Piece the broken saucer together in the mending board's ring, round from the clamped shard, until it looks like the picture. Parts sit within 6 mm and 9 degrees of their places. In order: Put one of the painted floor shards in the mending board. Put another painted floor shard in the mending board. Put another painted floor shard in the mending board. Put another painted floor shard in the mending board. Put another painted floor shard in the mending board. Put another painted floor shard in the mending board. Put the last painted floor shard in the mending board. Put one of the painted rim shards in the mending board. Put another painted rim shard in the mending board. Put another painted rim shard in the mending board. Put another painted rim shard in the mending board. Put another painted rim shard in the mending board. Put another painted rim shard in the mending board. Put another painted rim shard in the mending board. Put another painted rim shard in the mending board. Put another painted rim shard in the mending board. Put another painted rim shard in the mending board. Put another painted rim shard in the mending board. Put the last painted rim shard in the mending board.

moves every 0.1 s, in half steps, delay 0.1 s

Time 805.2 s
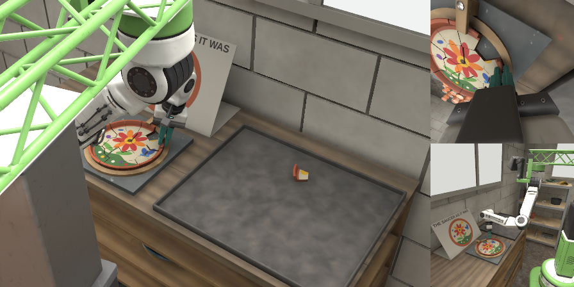C539 R459772581474596500596526502008e416711521

R500506500501500504500
hold
hold
R500502498500500500510
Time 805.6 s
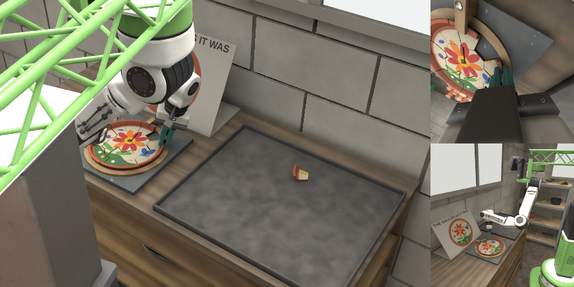C539 R459773581470595500595530502008e417711523

R500502498500500500507
hold
hold
R500500500
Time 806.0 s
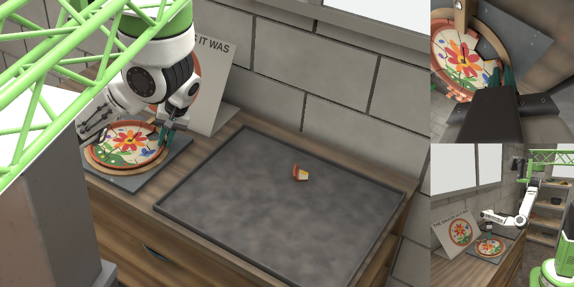C539 R459773581470595500595530502016e417711523

hold
hold
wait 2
R504490499
R508478499500500500508
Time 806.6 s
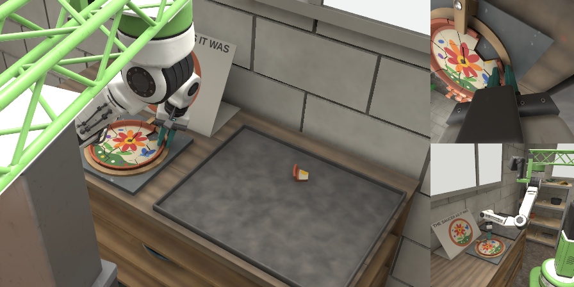C539 R459773581470595500595530502015e417711523

R520460497500502498500e490474528
R536448495499502496500e484454547
R561456488499502490500e492452556
R586470478500504484500e502456556
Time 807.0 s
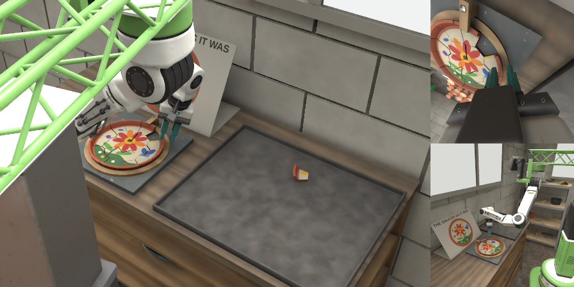C539 R463765581471596500596529501023e415706528

R605482469499506480500e518476546
R616490466499508478500e538508529
R622494465499508476500e551530515
R622496465499506476500e554536511
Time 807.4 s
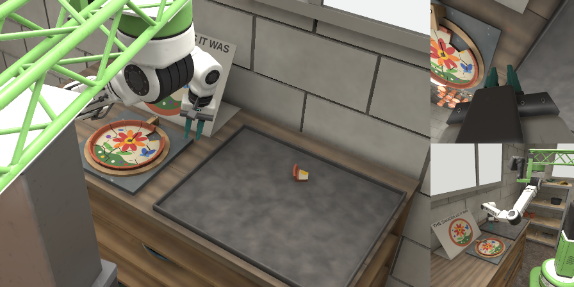C539 R485761575484599501599516497023e419701538

R622498465499508476500
R620500465499508476500
R620502465499508476500
R621504467499508476500e563530503
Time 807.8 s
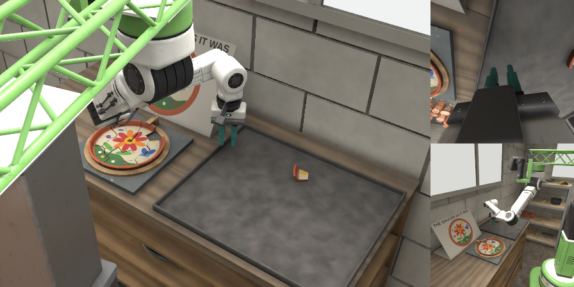C539 R511760567502600500600498491023e432709540

R620506465497508476500e565526503
R618508465497506476500e565526501
R613512468497506478500e563528491
R601516472499506480500e560532482
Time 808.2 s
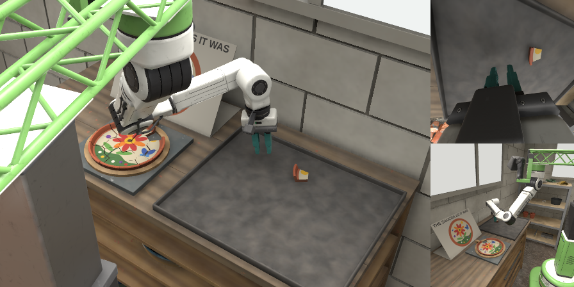C539 R537762560519598497597481486023e447715541

R574528480500504486500
R547538487499502492500
R525532494
R512520498
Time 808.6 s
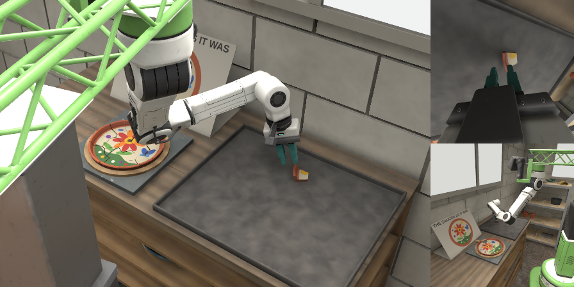C539 R554767555528596495594471484023e457720538

R502508502502500498500
hold
R500500500
hold
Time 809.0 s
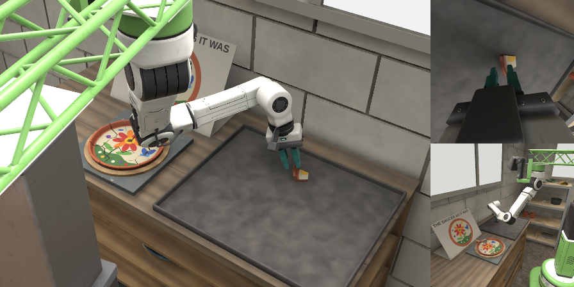C539 R555770555530595495594470483023e458721537

R500502500
R502510500
R506520497
R508520497
